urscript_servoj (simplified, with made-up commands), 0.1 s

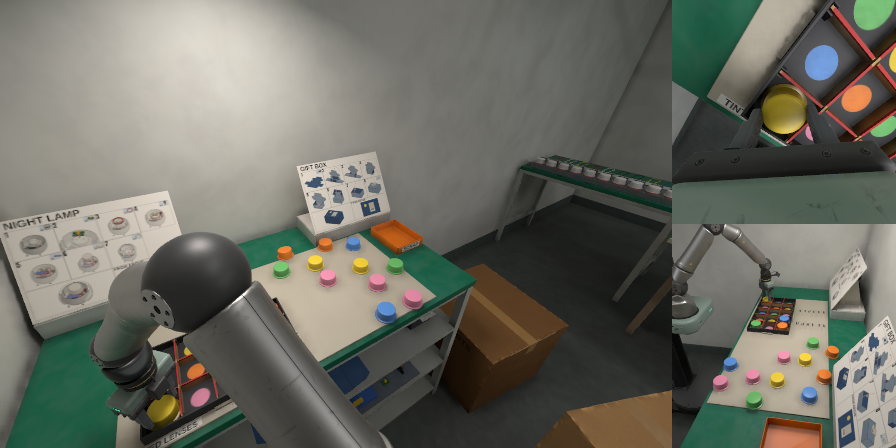R joints -26 35 9 103 -8 42 -6, 475 277 49, 0 0 -100, 70 -71 0, 57. Torso joints 474. Base. Camera 9 103 708, 73 -45 -52, -52 -85 0
servoj([-0.4510, 0.6091, 0.1527, 1.8059, -0.1318, 0.7366, -0.1052])
rq_move(124)
set_torso([0.474])
set_base([0.000, 0.000, 0.0000])

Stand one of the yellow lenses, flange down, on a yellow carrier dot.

rq_move(101)
